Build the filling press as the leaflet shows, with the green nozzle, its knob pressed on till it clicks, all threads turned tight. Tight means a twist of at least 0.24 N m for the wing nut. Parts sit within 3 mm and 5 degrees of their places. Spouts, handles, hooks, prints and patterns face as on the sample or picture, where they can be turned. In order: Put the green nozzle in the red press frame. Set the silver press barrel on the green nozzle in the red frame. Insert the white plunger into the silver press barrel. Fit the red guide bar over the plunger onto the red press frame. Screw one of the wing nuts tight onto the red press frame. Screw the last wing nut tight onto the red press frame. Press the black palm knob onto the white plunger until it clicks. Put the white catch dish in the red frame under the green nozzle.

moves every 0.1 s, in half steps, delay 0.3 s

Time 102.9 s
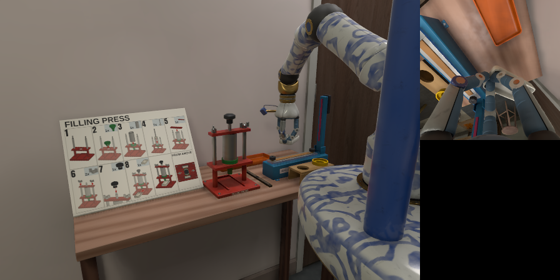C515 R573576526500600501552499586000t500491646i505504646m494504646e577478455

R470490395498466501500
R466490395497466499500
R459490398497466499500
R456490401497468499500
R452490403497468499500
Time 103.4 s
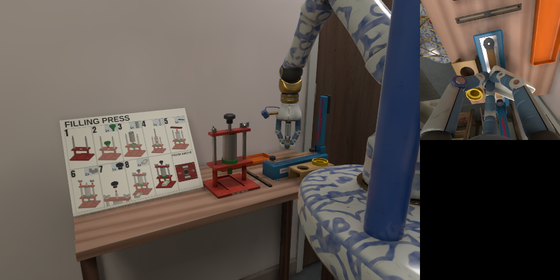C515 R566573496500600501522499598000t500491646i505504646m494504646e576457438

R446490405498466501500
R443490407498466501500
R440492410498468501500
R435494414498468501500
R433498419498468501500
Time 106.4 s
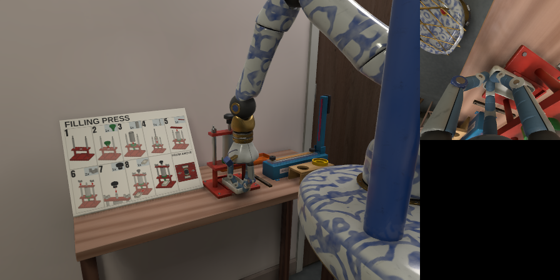C515 R524594458501600504455497589000t500491646i505504646m494504646e551460426

R497500503t500504498i495497497m505497497
R496500506509500507500t500499500i501500500m499500500
R496498510519500516500t500499500i501501500m499501500
R496496510524500516500t500499500i501501500m499501500
R495498509526500515500t500498499i502501499m498501499
R495498509528500515500
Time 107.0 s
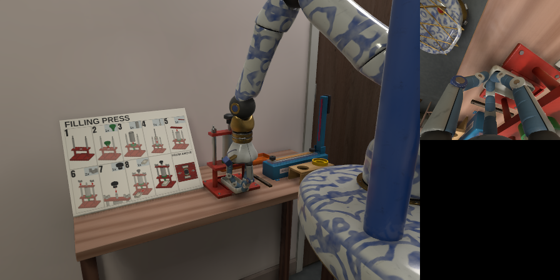C515 R523594459499600507455494589002t500489646i506505646m493505646e551460426

R497498508529500512500t500498499
R495498509529500512500t500499500m499500500
R496500510527500513500i502501501m498501501
R496500512521500509500t500501501i502501501
R494500513513500506500
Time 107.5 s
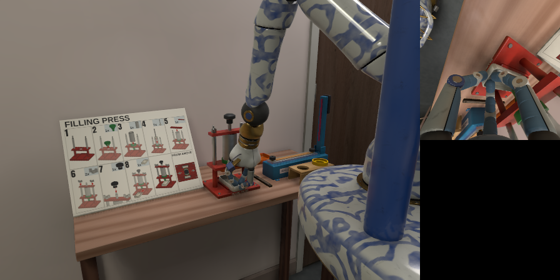C515 R521593462484593533459463583007t500486646i508506645m491506645e542460413

R497500508t500501500
R500498500i501500500
R502492495
R504486490
R506482489i501500500m499500500
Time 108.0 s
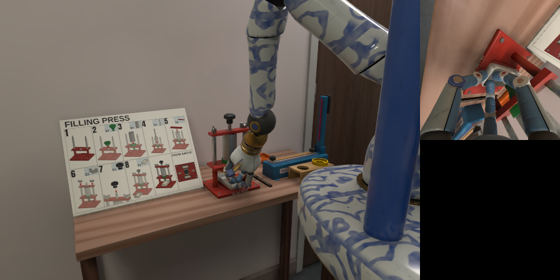C515 R520593465478587545461450578010t500486647i510507646m490507646e538462410

R506484489
hold
R501498497t500499500
Ri501500500m499500500
hold
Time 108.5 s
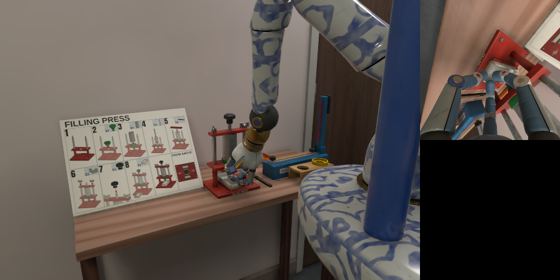C515 R521589463478587545461450577010t500487646i511507646m489507646e540459407

R501498497497500499500t500497500i503502500m497502500
R506490489486500493500t500491500i508504500m492505500
R511478478476500488500t500486500i512507500m488507500
R513466473468500485500t500483500i515509500m485509500
R513454473467500483500t500483500i516509500m484509500
R511432480471500486500t500485500i515508500m485508500
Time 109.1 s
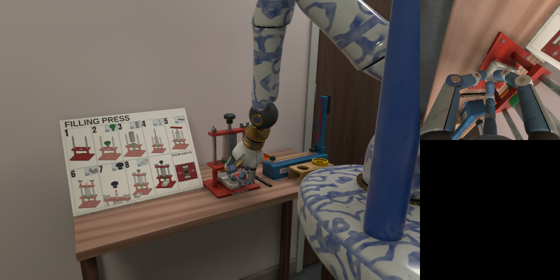C515 R522588460481590539460457581022t500480646i516509646m484509646e546455408

R508414484474500489500
R505400491482500492500
R502392499489500494500
R499390503491500495500
R499390503492500497500
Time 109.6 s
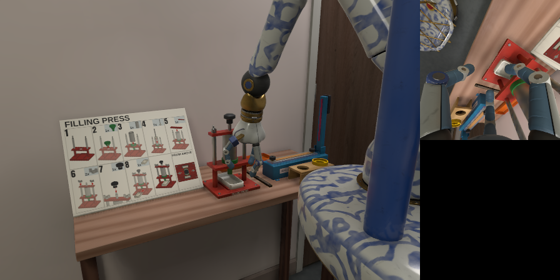C515 R525570454493599514456484588067t500458646i536520646m464520646e566443408

R499392503492500497500
R499392503492500497500
R499390503492500497500
R499390503492500497500
R499396503494500496500
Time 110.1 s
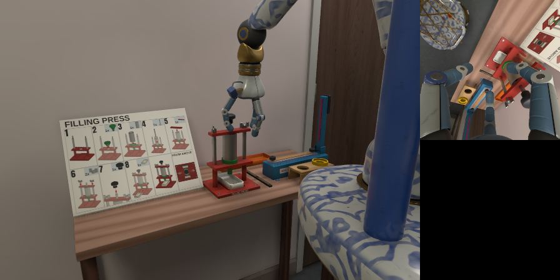C515 R525543454496600508455491589069t500457646i537521646m463521646e577438400

R499404503494500496500
R498424501494500496500
R498450501
R499476503
hold
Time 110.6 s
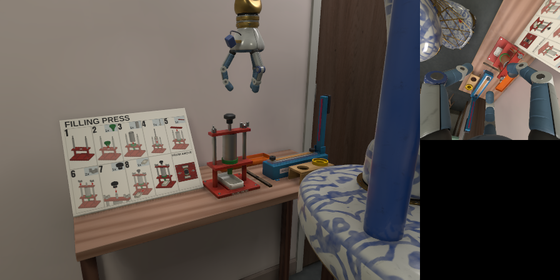C515 R525514454499600502455498589069t500457646i537521646m463521646e582436396

R500498500
hold
hold
hold
R500526500t500505500i495498500m505498500
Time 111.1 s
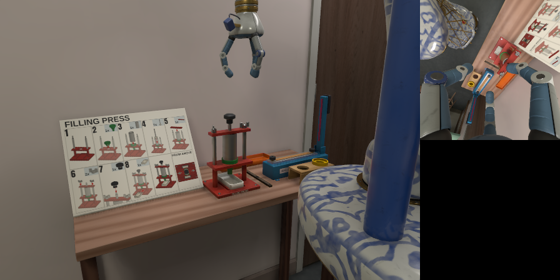C515 R525507454500600500455500589069t500457646i537521646m463521646e581436396

R500554500503500501500t500511500i490495500m509495500
R500580500505500502500t500512500i490494500m510494500
R501598497506500504500t500512500i490494500m510494500
R501606497508500503500t500512500i490494500m510494500
R503608497508500503500t500511500i490494500m510495500
R503608497509500505500t500512500i490494500m510494500
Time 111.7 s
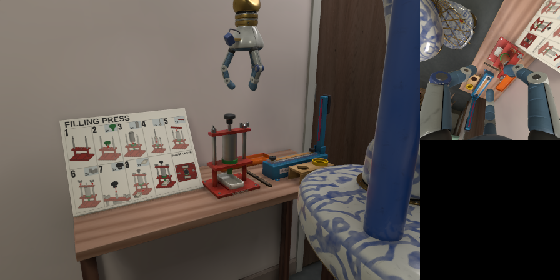C515 R525519454499600502455498589052t500466646i530517646m470517646e581437396

R501608497509500505500t500505500i491495500m510495500
R501610497509500505500t500505500i496498500m504498500
R502610499509500505500t500503500i496498500m504498500e451522533
R500608500511500506500t500505499i495497498m504497498e444528532
R499604503516500508500t500501500i498499500m502499500e437532526
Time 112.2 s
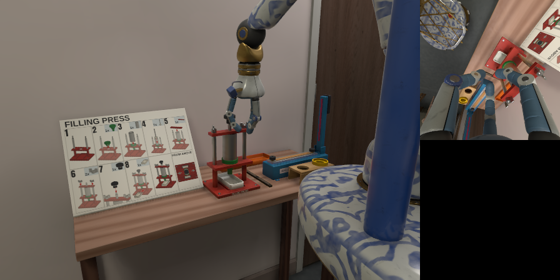C515 R525552454495599510456489589018t500483647i515508647m485509647e572440404

R497588508525500514500t500504498i495497497m505497497
R495570509533500517500t500499501i501501501m499500501
R493554509535498516500
R492544512535500516500t500498501
R496542510524500512500
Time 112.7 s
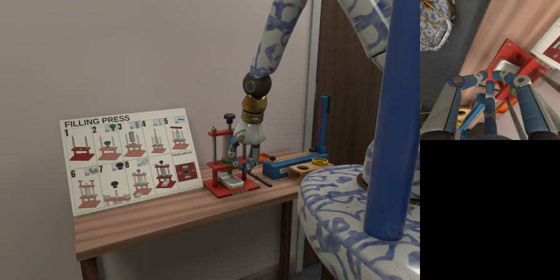C515 R525578455489597523457475587010t500487646i511506646m489507646e558447410

R499540507513500506500
R497528510
R494514511
R493506514
R493502514
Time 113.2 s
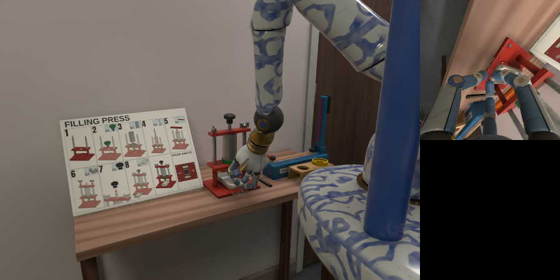C515 R523592458478587545461450578012t500486647i512507647m488507647e536461404

hold
hold
Rm500501500
R501500502
R502498499t500497500i503502500m498502500
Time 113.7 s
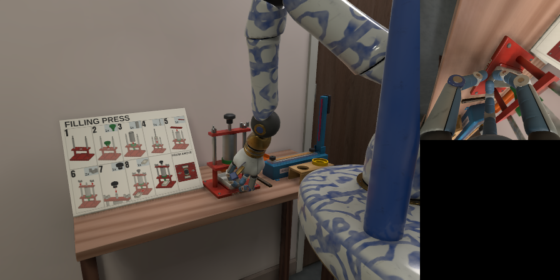C515 R521594461478587545461450578012t500486647i512507646m488506646e535462406

R504488490497500499500t500491500i509506500m492506500
R509478479492500497500t500486500i513508500m487508500
R511470478482500492500t500484500i515509500m485509500
R508464484473500487500t500483500i515509500m484509500
R507454486468500485500t500484500i514508500m486508500
R506442489467500483500
R504424494472500485500
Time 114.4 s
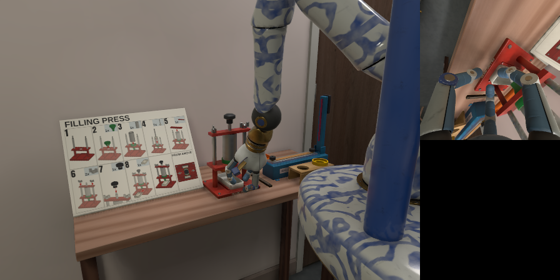C515 R523589457480590539460457581038t500473647i523514646m477514646e542457406

R503406497478500489500
R501396497484500493500
R498394501490500496500
R499394503492500497500
R499394503492500497500
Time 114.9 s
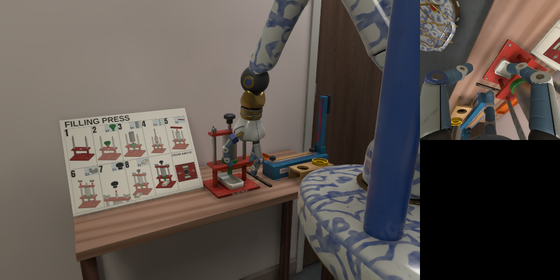C515 R525571454493599515456484588069t500457647i537521646m464521646e565445411

R499394503492500497500
R499394503492500497500
R499394503492500497500
R497394503492500497500
R496398502494500496500
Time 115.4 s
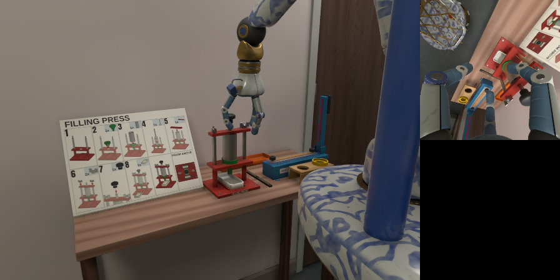C515 R525542454496600507456492589070t500457647i537522646m463521646e578438401

R498406501494500496500
R499430503494500496500
R499454503
R498476501
hold
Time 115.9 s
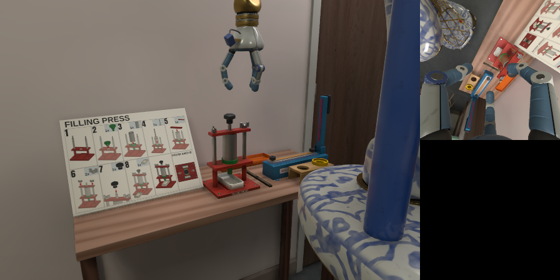C515 R525512454499600501455499590070t500457647i537522646m463521646e582436397

hold
R501500502
R500502500t500503500i498499500m502499500
R500522500t500508500i493496500m507496500
R502546499503500501500t500512500i490494500m510494500
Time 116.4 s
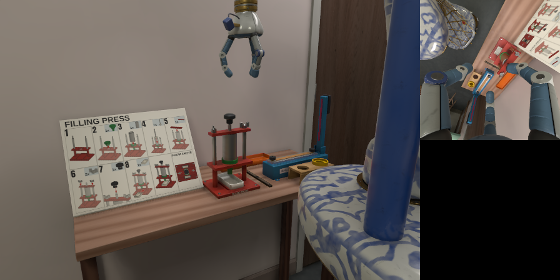C515 R525507454500600500455500589070t500457647i537522646m463521646e582436397

R502570499505500502500t500512500i490494500m510494500
R501588497506500504500t500512500i490494500m510494500
R501598497506500504500t500512500i490494500m510494500
R501600497508500503500t500512500i490494500m510494500
R501600497508500503500t500511500i490494500m510494500
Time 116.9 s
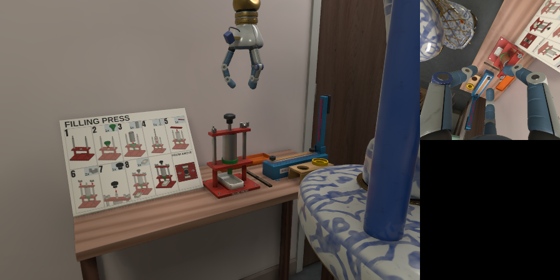C515 R525517454499600502455498589049t500468647i529517647m472517646e581437397

R501602497506500504500t500505500i495497500m504497500
R501602497506500504500t500504500i495497500m505497500
R501602497509498505500t500503499i497498499m503498499
R501602497509498505500t500508496i490495495m510495495
R502600499510500504500t500502499i498499499m502499499
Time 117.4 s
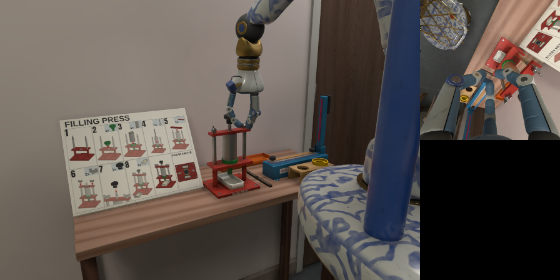C515 R525546454496600508456492589018t500485647i515509647m485509647e576439402

R500592504518502508500t500498501i501500501m499500501
R497582508525500514500
R494566507530500516500
R495550509532500515500
R493542509530500516500
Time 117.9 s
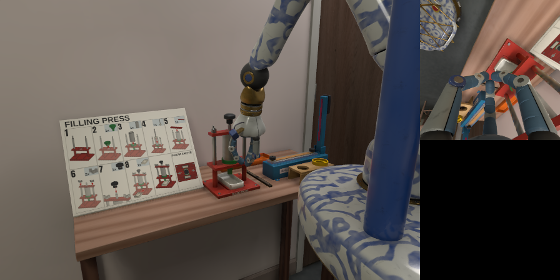C515 R525574454492598518456480588007t500489645i510506645m490506645e564445411

R494540513527500513500
R498536512516500507500
R497530508
R495520509503500501500
R494508511
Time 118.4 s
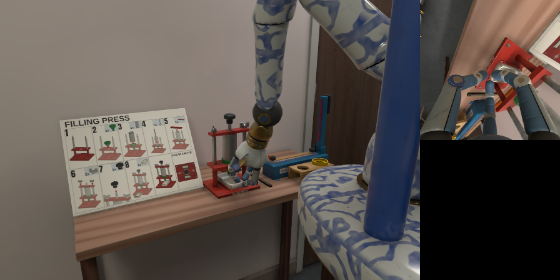C515 R523590457479588543461452578011t500486646i512507646m488506646e535461400

R494500513
R494500513
R497500508
R499498503
Rm500501500
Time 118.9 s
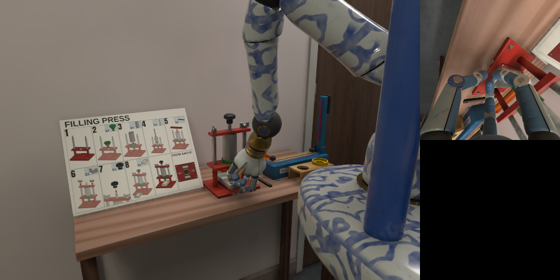C515 R522594460478587544461450578011t500486646i512507646m488506646e533464402

Ri500502500
R502498499t500497500i503503501m497504501
R506488489497500499500t500491500i508507501m491507501
R509478479494500496500t500486500i514510500m485510500
R508472477482500492500t500483500i515509500m485509500
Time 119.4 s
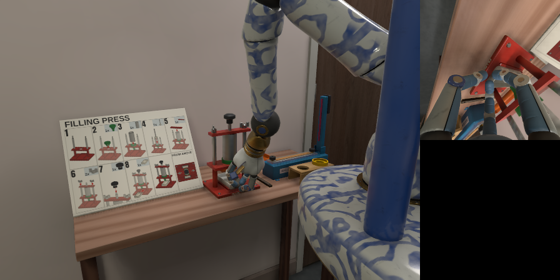C515 R521594461478587544461450578011t500486647i512506646m488506646e533464402

R508466482471500488500t500483500i516508500m485508500
R508456488468500485500t500484500i514507500m487507500
R507442491469500482500
R506420493472500485500t500495500
R503406497479500491500
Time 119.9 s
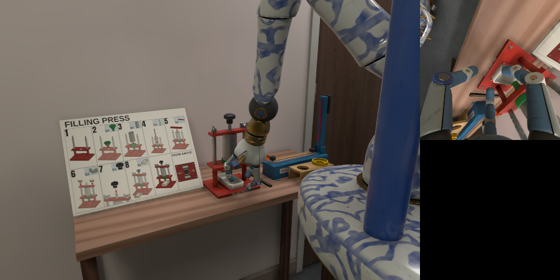C515 R524587456484594530458466584054t500465647i530518647m470518647e545454407

R499398498484498493500
R498394501488500496500
R499394503490500497500
R499394503492500497500
R499394503492500497500
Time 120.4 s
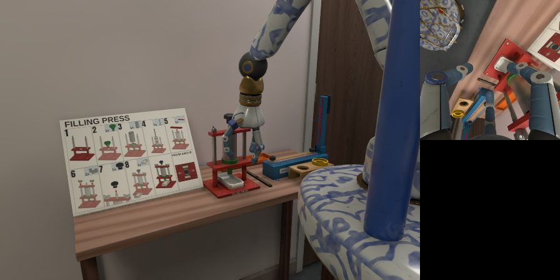C515 R525563454494599512455487589070t500457647i537521647m463521646e571443412

R499392503492500497500
R499394503492500497500
R497394503492500497500
R497398503494500496500
R499408503494500496500
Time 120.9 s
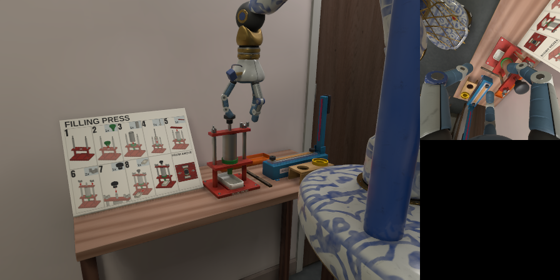C515 R525530454497600505455494589070t500457647i537521647m463521646e582437400

R498430501494500496500
R498452501
R498474501497500499500
hold
hold
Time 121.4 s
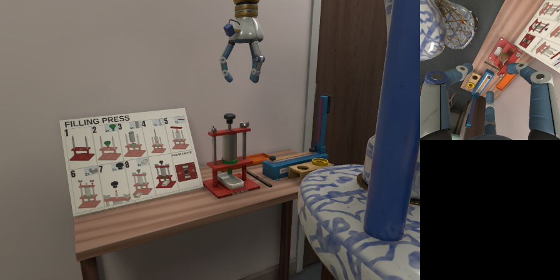C515 R525509454500600500455500589070t500457647i537521647m463521646e583437398

hold
hold
hold
hold
hold
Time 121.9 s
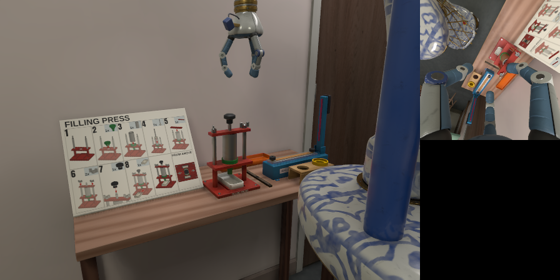C515 R525507454500600499455501589070t500457647i537521647m463521646e583437398

hold
hold
hold
hold
hold
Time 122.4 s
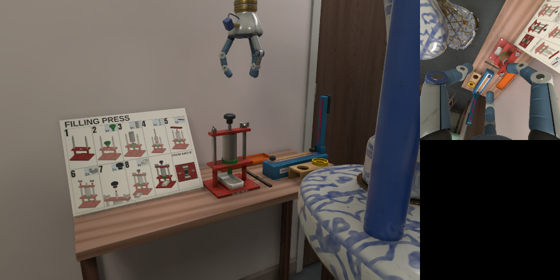C515 R525507454500600499455501589070t500457647i537521647m463521646e583437398

done
